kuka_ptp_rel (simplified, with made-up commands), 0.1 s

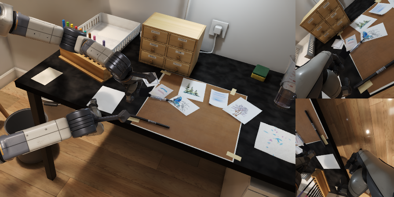R joints 62 -1 -57 57 -89 79 -80, 426 188 125, -50 86 -12, 19 -2 -98, 11, tips 18 28 107, 18 65 108, 7 43 74, -10 40 66, -21 39 59. L joints 54 43 -49 85 28 -115 109, 488 350 76, 3 -1 -100, 0 -100 1, 11, tips 17 -28 107, 18 -65 108, 6 -43 74, -10 -40 66, -21 -39 59. Torso joints 482. Camera 757 -354 712, -22 73 -64, 92 37 11

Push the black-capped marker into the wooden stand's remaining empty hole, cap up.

R: GRIP(10.9)
L: PTP_REL {A1 0.91, A2 -3.18, A3 -1.01, A4 -5.65, A5 -1.33, A6 1.56, A7 -0.20}
L: GRIP(11.1)
